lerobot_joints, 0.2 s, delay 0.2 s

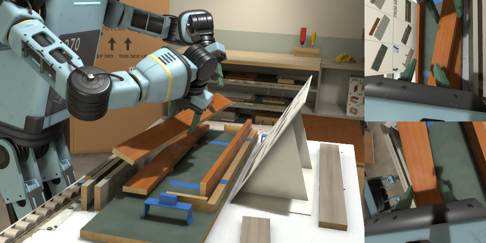R joints 68 22 -59 89 -94 93 -19, 429 -36 137, -29 41 -87, 92 -13 -37, 60. L joints 80 47 -69 117 -109 68 -41, 474 125 214, 33 -43 -84, -88 19 -44, 45. Torso joints 500. Base. Camera 799 -1407 494, -25 94 -25, 96 27 5
{"right_j1.pos": 68.1, "right_j2.pos": 21.9, "right_j3.pos": -58.8, "right_j4.pos": 89.3, "right_j5.pos": -94.3, "right_j6.pos": 93.0, "right_j7.pos": -18.9, "right_grip.pos": 54, "left_j1.pos": 80.1, "left_j2.pos": 47.4, "left_j3.pos": -69.2, "left_j4.pos": 116.6, "left_j5.pos": -108.8, "left_j6.pos": 68.2, "left_j7.pos": -40.7, "left_grip.pos": 40, "t1.pos": 499.6, "forward.pos": 0.0, "left.pos": 0.0, "turn_left.pos": 0.0}

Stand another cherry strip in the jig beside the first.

{"right_j1.pos": 69.7, "right_j2.pos": 17.5, "right_j3.pos": -56.1, "right_j4.pos": 75.1, "right_j5.pos": -85.3, "right_j6.pos": 97.3, "right_j7.pos": -17.8, "right_grip.pos": 45, "left_j1.pos": 75.0, "left_j2.pos": 50.3, "left_j3.pos": -69.3, "left_j4.pos": 130.7, "left_j5.pos": -125.4, "left_j6.pos": 61.7, "left_j7.pos": -36.3, "left_grip.pos": 40, "t1.pos": 499.7, "forward.pos": -0.2, "left.pos": 0.1, "turn_left.pos": 0.0}
